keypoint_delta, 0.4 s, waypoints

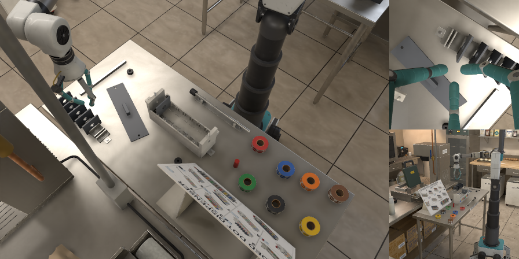R -338 818 555, 1 100 0, -76 1 65, 21, tips 0 -17 199, 15 9 199, -15 9 200. Base. Camera 998, 1 88 48, 100 -1 0

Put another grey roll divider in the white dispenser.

R474585494501500497494500503t500499500i500499501m500500500 B500500500
